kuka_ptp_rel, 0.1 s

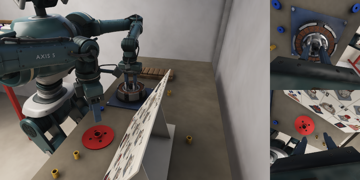R joints 127 57 -119 129 107 -81 22, 342 -218 180, -1 -1 -100, 69 -73 0, 56. L joints 90 46 -99 128 85 -83 -8, 339 145 84, 0 0 -100, -100 1 0, 32. Torso joints 417. Base. Camera 607 -600 531, -27 81 -52, 95 30 -3

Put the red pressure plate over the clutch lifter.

R: PTP_REL {A1 -1.33, A2 -0.82, A3 -0.76, A4 1.02, A5 -1.70, A6 1.82, A7 5.63}
L: PTP_REL {A1 1.16, A2 0.14, A3 1.19, A4 0.19, A5 1.89, A6 -1.10, A7 0.15}
